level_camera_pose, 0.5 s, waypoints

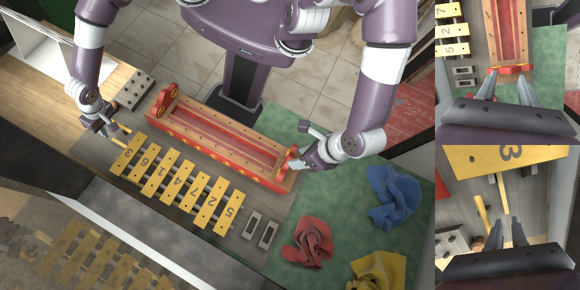R -340 817 355, -5 99 -9, -50 -10 -86, 21. L 265 681 220, -23 96 13, 71 7 70, 45. Base. Camera 1675, 4 93 35, 100 -5 0
R415704339495599491450490414021 L566670305477596513571507570045 B500500500

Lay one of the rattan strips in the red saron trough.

R417718336495599491450490414021 L566670305476596513569507572045
